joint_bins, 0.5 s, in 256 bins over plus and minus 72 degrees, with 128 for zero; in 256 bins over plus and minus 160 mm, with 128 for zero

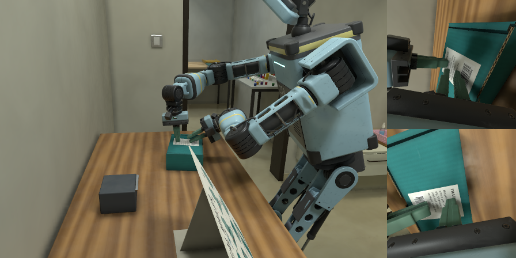R joints 96 9 -92 62 86 -85 -37, 543 -42 868, -11 0 -99, 99 2 -11, 0. L joints 69 7 -92 101 -11 -94 2, 485 -40 873, 87 2 -49, -49 -1 -87, 11. Torso joints 464. Base. Camera 443 1162 1333, 2 -94 -33, -100 -3 2

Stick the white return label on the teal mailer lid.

128 128 128 128 128 128 128 0 125 128 125 135 124 121 129 28 128 128 128 128
